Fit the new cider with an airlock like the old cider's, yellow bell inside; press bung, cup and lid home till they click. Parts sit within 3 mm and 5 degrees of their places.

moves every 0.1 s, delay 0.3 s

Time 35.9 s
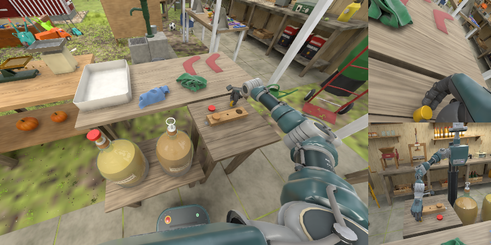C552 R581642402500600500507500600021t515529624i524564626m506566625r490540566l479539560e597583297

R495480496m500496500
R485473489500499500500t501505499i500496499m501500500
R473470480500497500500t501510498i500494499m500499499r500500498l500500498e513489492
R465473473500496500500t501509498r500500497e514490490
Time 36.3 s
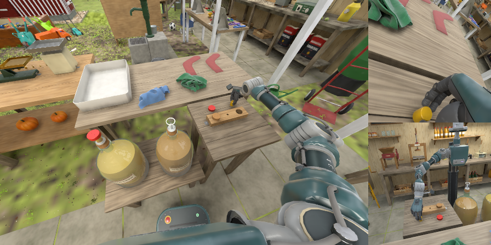C552 R580639402500600500507500600020t514527625i524563626m506562625r490540566l479539560e597582296

R460477470499495500500t501508498m500497498l501500497e511493491
R458481469499495500500t501509498i499494498r500500497e508495493
R457481469499495500500t501509498i499493498m500496499r500500497l501501497
R457481469499495500500t501511498m500496499r500500497
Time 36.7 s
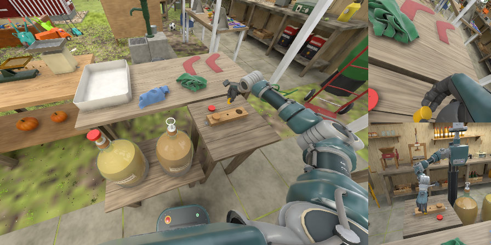C552 R567627392500600500502500600017t514530624i524562626m506562625r490540564l479539558e604578292

R457480469500495500500t502511497i498493498r500500497l500500498
R458480469500496500500r500500497l500500498
R458481469499496500500t502511497l500500498
R458481469499495500500
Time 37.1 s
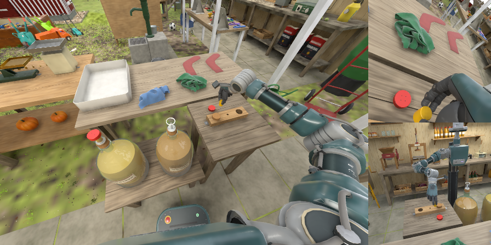C552 R552620381501600500496500600017t514530624i525562626m507561625r490540561l479540555e605576290

R458481469499495501500r499501498l500501498
R458480469499495500500
R457480469500495500500e487497515
R458481469500495500500r500502499l500501499
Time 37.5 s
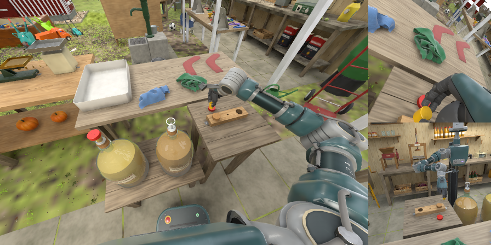C552 R533611366500600500489500599017t514530624i524562626m507561625r490540558l479540552e603576293

R459481469499495500500
R458481469499495500500
R457480469500495500500
R457480469500496500500
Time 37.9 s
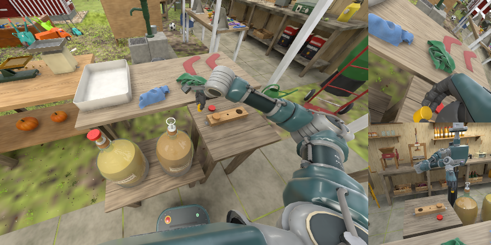C552 R518604355500600501483499598017t514530624i524562626m507561625r490542556l478541551e599575298

R458481469499496500500
R460483470499495500500
R463487473500495500500e468492518
R472495479e478487513
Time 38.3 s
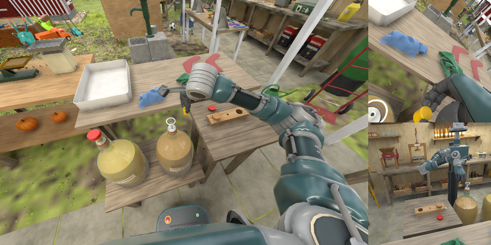C552 R501595342500600500477500597017t514530624i524562626m507561625r490542556l478542551e587575308

R482502486500498500500e490488507
R492504493e498494502
hold
hold
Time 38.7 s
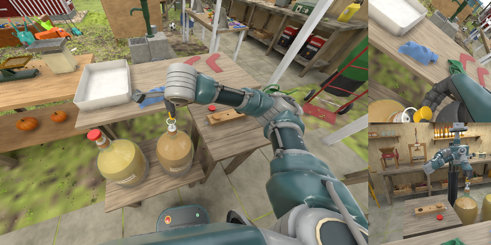C552 R488591332500600500472500596017t514530624i524562626m507561625r490542556l478542551e574572315

hold
hold
hold
R499500499
hold
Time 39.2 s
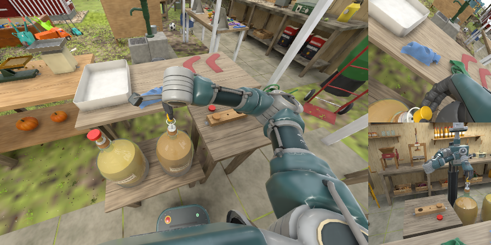C552 R486592332500600500471500596017t514530624i524562626m507561625r490542556l478542551e573570316

hold
R500505499500500501500
R501510500501500503500
R501513500501500503500
R500514499501500502500
R499513499
R499511499
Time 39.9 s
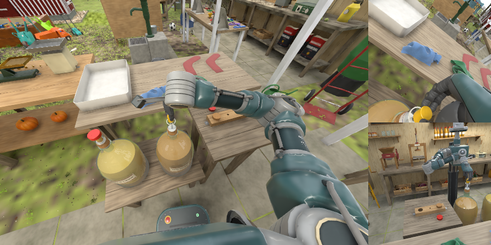C552 R487595332497600501471498596017t514530624i524562626m507561625r490542556l478542551e575572315

R499506499
hold
Rt503511497m499496498r500501500
hold
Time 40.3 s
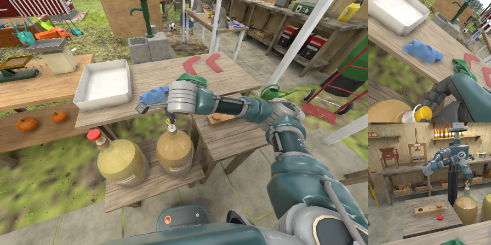C552 R487600332496600501471498596017t514530624i524562626m507561625r490542556l478542551e577575313

R499500499t502508498i499494498
Rt500503499i500498499m500499500r500499500
R499501499t499500500i500501500m501501501
Rt499499500m501502500
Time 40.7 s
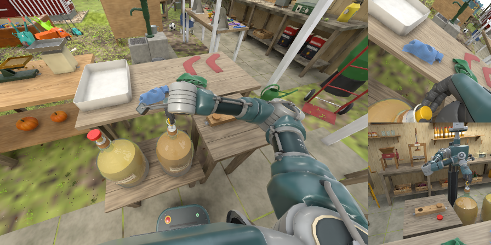C552 R487601332496600501471498596017t515530624i524562626m506561625r490543556l478542551e577576313

Rt500498500i500502500m501503500
Rt500498500i500503500m500503500
R499499499t500495500i500508500m500506500r500500501l500499501
R499495499t500495500i500510500m500508500r500499502
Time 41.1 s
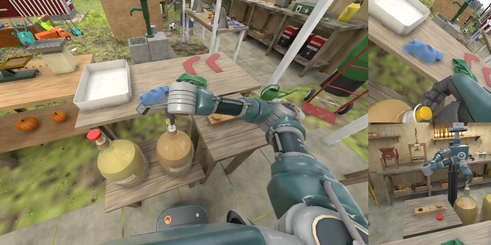C552 R487601332496600501471498596020t514528624i524563626m507562625r490542556l478542551e577576313

R499492499i500507500r500499506l500499504
R499494498i500502500r500499505l501499503
Rt501500500i500499500l501499506
Rr500500502
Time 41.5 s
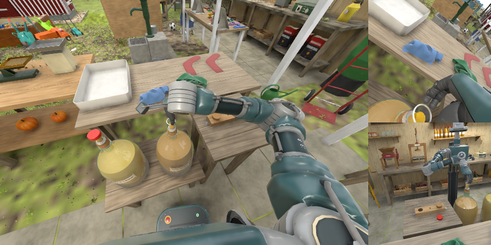C552 R487600332496600501471498596033t514523624i524572626m507570625r490541557l478541552e577576313

Rr500500502l500499504
Rr500500502l500500502
Rr500500502
Rr500500502
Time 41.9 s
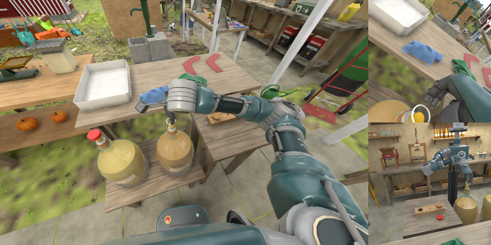C552 R487599332496600501471498596034t515522624i524572626m507572625r490541563l479540558e576575314

hold
hold
hold
hold
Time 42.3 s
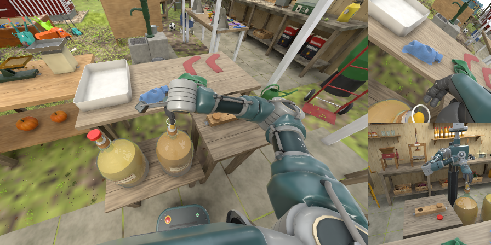C552 R487599332496600501471498596034t515522624i524572626m507572625r490541565l479539559e576575314

hold
R498499508499500498500
R497499516499500496500
R496501518
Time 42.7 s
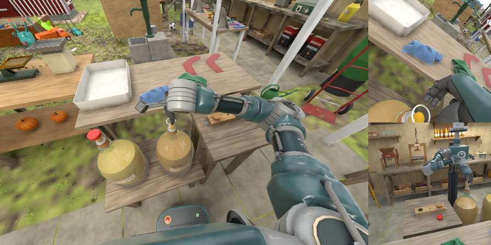C552 R487599332496600501471498596034t515522624i524572626m507572625r490541565l479539559e576575314

R497504514
R498510507500500499500
R499515501
R499514499e504505497
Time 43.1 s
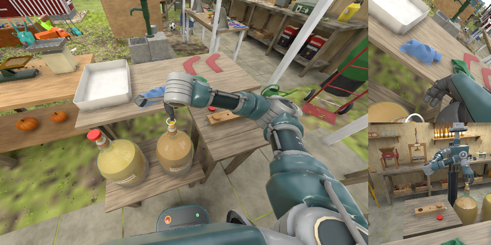C552 R486599338500600500471500596034t515522624i524572626m507572625r490541565l479539559e575574315

R499509499e504502498
hold
R499501498
R497501498
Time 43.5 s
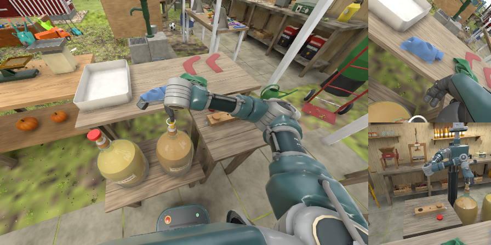C552 R486605339500600500470500596034t515522624i524572626m507572625r490541565l479539559e575576314

R496501498
R496501498
R498500498t501499500
hold
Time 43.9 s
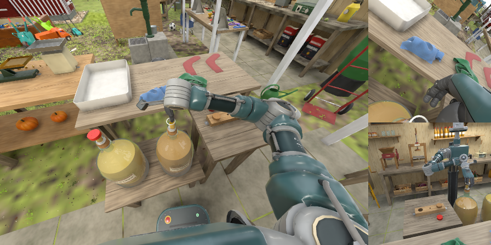C552 R485605339500600500470500596034t514523624i524572626m507572625r490541565l479539559e574576314

R499499498
R499498498
hold
R499498499
hold
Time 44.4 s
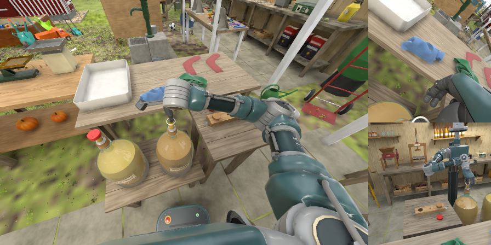C552 R485605339500600500470500596034t515522624i524572626m507572625r490541565l479539559e574576314

hold
hold
R499489499t500494500i500506499m500506500
R501479500t500488500i500511499m500511500
R511476509i500511500m500511500
